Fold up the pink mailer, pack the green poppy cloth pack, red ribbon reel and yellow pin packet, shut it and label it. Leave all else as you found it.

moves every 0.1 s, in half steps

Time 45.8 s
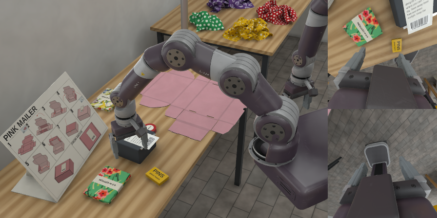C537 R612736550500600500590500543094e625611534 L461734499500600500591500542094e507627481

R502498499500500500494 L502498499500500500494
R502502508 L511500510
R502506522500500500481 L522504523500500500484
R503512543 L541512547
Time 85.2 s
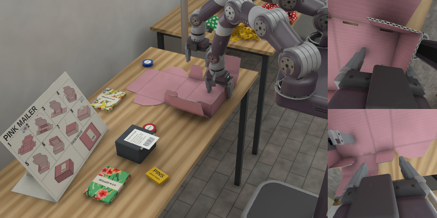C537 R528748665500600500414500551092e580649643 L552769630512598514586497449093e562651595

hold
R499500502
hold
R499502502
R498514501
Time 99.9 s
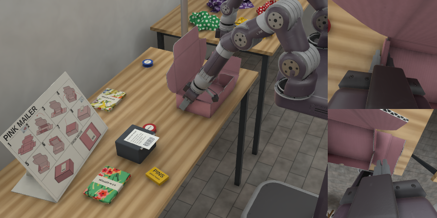C537 R557735663489599498520504598005e599621644 L509767604455587521550505587015e565661565

R538504581480558511500
R537514588475538515500
R515546558469516523500
R490574517468502527500
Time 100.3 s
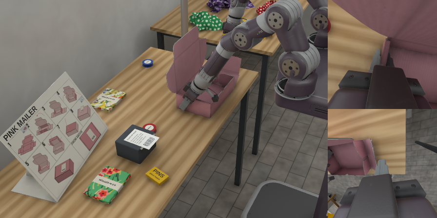C537 R564740679477596484547525585000e606628660 L509767604455587521550505587015e565661565

R470570481476496521500
R464542456487496514516
R462502440
R461472438499498504523
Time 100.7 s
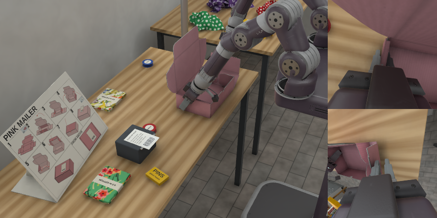C537 R558750675467590472542540581016e603638663 L509767604455587521550505587015e565661565

R464472441
R466486447498498501516
R468500448 L498512499
R471508452498500501512
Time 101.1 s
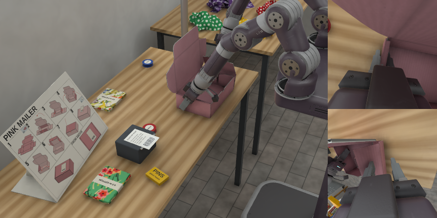C537 R550746662466590472541541581048e598635656 L509767604455587521550505587015e565661565

R478518464
R486526477500500500500
R492526486505500497500
R493520489509500496500
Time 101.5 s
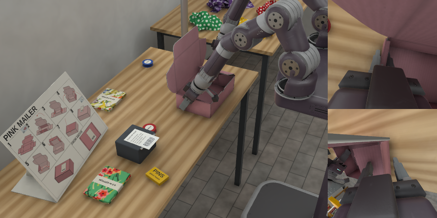C537 R547750656467590472541540582060e595638653 L509767604455587521550504587015e565661565

R497512495507502496500
R499506498
hold
hold
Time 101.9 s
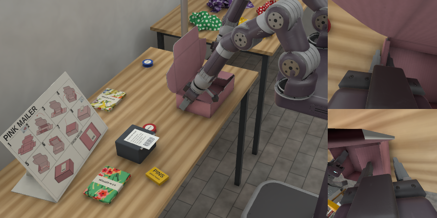C537 R546751655468591475543538582060e594638651 L509767604455587521550504587015e565661565

R496506491510500491500
R491510482521502484494
R491516480530504480500
R492520486532504479493
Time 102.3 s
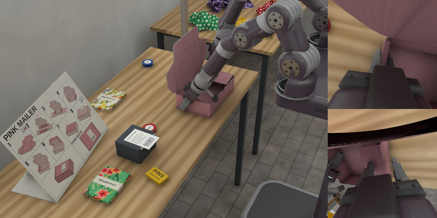C537 R545753653476596487547523585054e589637645 L509767604455587521550505587015e565661565

R494520493528504487500
R496516501524504496500
R497514505520504499500
R497514503518502499500
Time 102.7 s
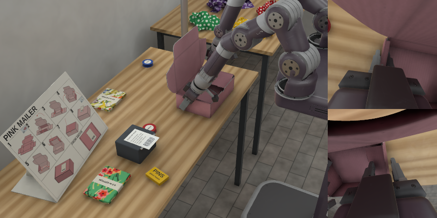C537 R544757653481598504550506586047e584638639 L509767604455587521550504587015e565661565

R497516503516502500500
R493516506517504504495
R490516511519504510500
R490516511518502514500
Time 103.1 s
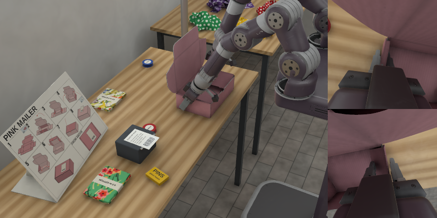C537 R542760653480597515552498586043e585642635 L509767604455587521550504587015e565661565

R490516511517502518500
R490520511516500521500
R492520510514500521497
R494520508511500520500
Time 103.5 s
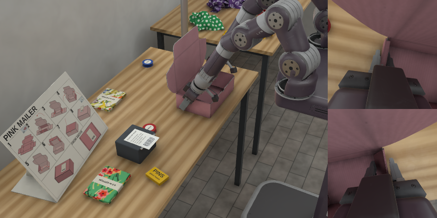C537 R540763655464590526553496585040e598654629 L509767604455587521550504587015e565661565

R498518509507500513500e535542491
R504520507503500505500e510522499
R508518508502500499494e501514504
R511516510
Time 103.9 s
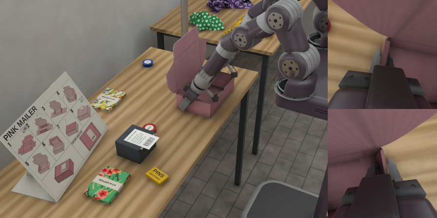C537 R539765656458586529553497585035e603660628 L509767604455587521550504587015e565661565

R511512510501500498477
R511512510
hold
hold
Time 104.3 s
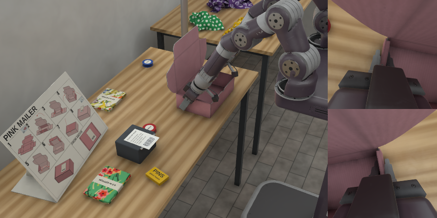C537 R540766657458586528552498585016e603660629 L509767604455587521550504587015e565661565

R505510505504502499492
R505510505504502499492
R505510503504502499493
R505512503503502497493
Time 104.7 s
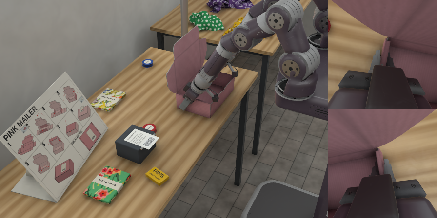C537 R540766657458586527552498585014e603660629 L509767604455587521550504587015e565661565

R505512503505502497493
hold
hold
hold
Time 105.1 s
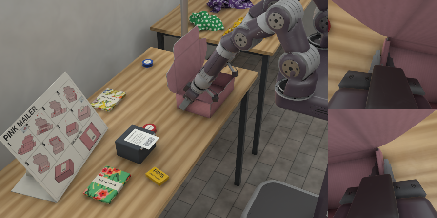C537 R540766657458586527551498586013e603660629 L509767604455587521550504587015e565661565

hold
R505514503504504499508
R503518503
R505522503
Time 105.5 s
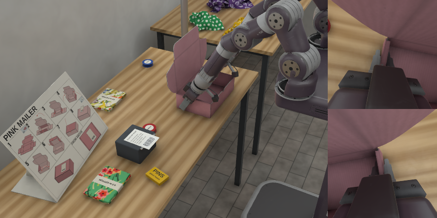C537 R540766657457586528552498585014e603660629 L509767604455587521550504587015e565662565

R505524503503502497508
R505528503
R503528503
hold
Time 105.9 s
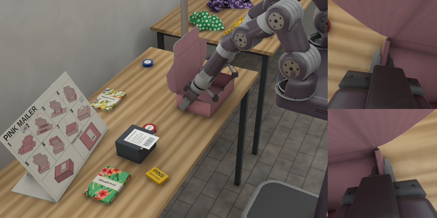C537 R540767658458586528552497585015e602661629 L509767604455587521550504587015e565662565

hold
hold
hold
R502512501502500499510 L498502499499498504515
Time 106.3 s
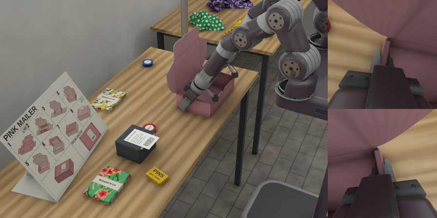C537 R540767658459587528553497585015e602661629 L509767604455587521550504587015e565662565

R502500501502500499519 L498486499499498504520
R502478501 L498452499499498504500
R502454501502502501504 L500420500498498501503
R506426498502502499500 L507406496492498494500
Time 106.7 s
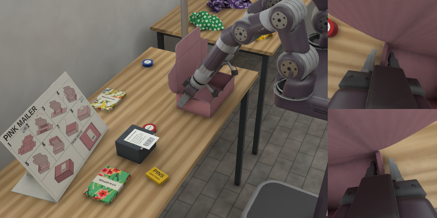C537 R540763658460587529553496585038e603656628 L508759604455587520549506587038e566653565

R505410497501500496500 L513408493488498485503
R507430494497500488500 L513434488484502479500
R509460494492500484500 L511466485484506479500
R511478493488500478500 L508484483484508479500
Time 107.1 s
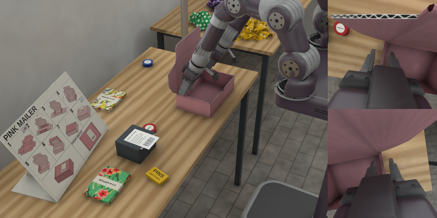C537 R541748657465590527553495585038e599639630 L510745602466593512551508586041e558632571

R512478491488500478500 L508486482486510479500
R516478490488500478500 L509486479487510481500
R518480473488490476509 L507488471487520483509
R514484434489470472500 L494492452488544487500
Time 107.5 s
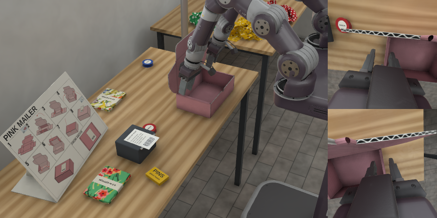C537 R543743655479596519550494587047e588627633 L511742598480598505560509579043e551625573

R505490398489450472510 L480496431490564492516
R495496377493438479500 L471498421490574494500
R488502373496432486510 L467498420491578496509
R486504375497432488500 L470500423491578496500
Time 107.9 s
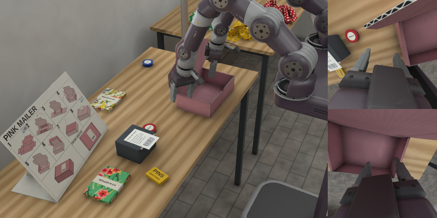C537 R542742632489599509510492599067e585625622 L505741583488599507591509540068e545624562

R488504375495430489510 L470500423491576496509
R491504376495430489500 L470500423491576496500
R489504379496432491509 L472500423491576496509
R489504379496432491500 L472502423491576496500
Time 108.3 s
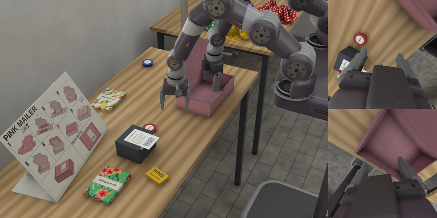C537 R539743606494600503461495592086e583628608 L499742567495600506599506486086e539626552

R491504385497436490506 L470504425491574498507
R493502403498446492500 L474506432491566498500
R495502425497458495500 L480504445491552498500
R498502453497472497500 L489502466494534500500
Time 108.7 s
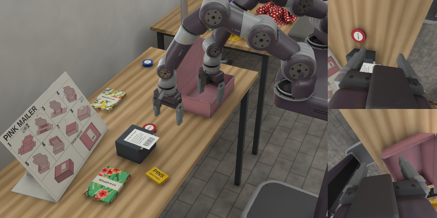C537 R537743587498600501430498572092e582632597 L493743553499600503584503445093e535629544

R500500475498484499500 L496500485498520501500
R504500491
L502498499
hold
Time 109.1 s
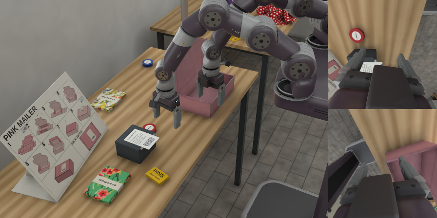C537 R536744582500600500424500564092e582634595 L492743550499600502576502435093e534630543

hold
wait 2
R504496501
L502496499
hold
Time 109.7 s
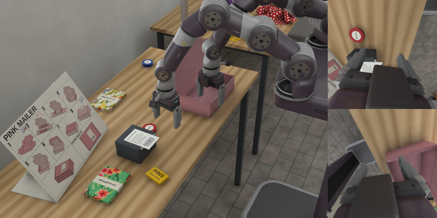C537 R536743582500600500424500565092e582633595 L492743550499600502576502435093e534630543

hold
hold
B501501501
B505507504
B511515508
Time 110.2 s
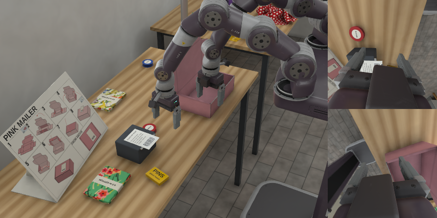C537 R536743582499600500423500564092e580633594 L491743549499600502576502435093e533630542

B517525512
B523534517
B528541520
B532547524
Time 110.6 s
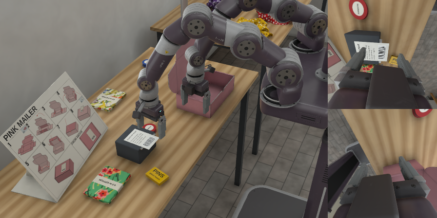C537 R517743568500600500420500560092e565634585 L475743533499600502580502440093e520630530

B535552526
R504498499 B537555528
B538556528
B538556528
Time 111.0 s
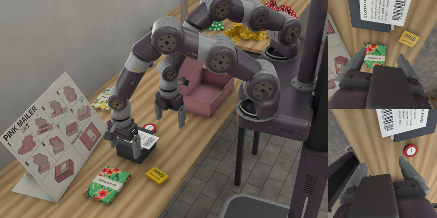C537 R492743545500600500415500553092e539633567 L452743507499600502584502446093e498630509

B537555528
B535551526
B531546523
L505496503498500501500 B527539519
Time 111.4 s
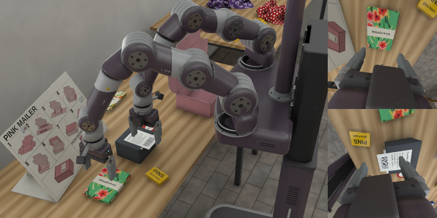C537 R471744523500600500412500547092e515633548 L434744482499600502588502453093e479630487

B522532516
B516523512
B509514507
hold
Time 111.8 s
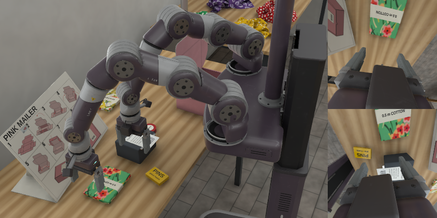C537 R463743514500600500410500544092e504633538 L427744472499600501589501455093e471629476

hold
hold
hold
hold
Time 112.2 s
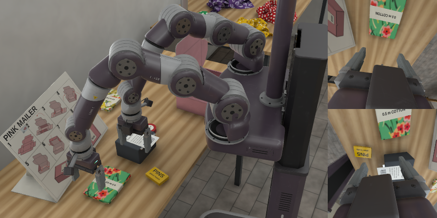C537 R464743515500600500410500544092e504633538 L428743472499600501589501455093e471630476

hold
hold
hold
hold
